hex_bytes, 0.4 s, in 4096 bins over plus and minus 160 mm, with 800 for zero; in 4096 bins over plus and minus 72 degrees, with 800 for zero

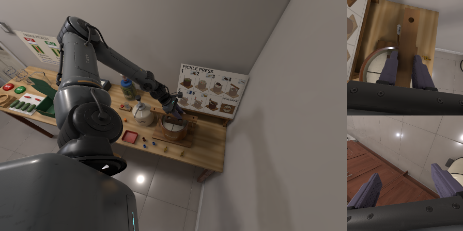R -145 954 -278, -64 77 -7, 76 64 11, 94. L 37 701 459, 57 81 -15, -27 0 -96, 29. Base. Head 75 57. Camera 1772, 0 84 54, 100 0 0

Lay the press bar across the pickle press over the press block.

8008008008008008000007E87648347FC801806FFF800800800800800
